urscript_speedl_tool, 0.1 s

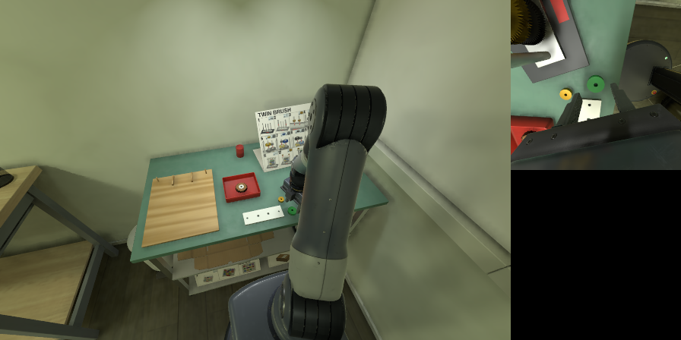R 157 668 446, -1 100 0, 57 0 -82, 56. Base. Head -16 46. Camera 1543, 0 72 69, 100 0 0

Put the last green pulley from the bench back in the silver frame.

speedl(in_tool([0.004, 0.001, 0.062, 0.00, 0.00, 0.00]), a=5)
rq_move(126)
set_base([0.000, 0.000, 0.00])
set_head([0.00, 0.00])
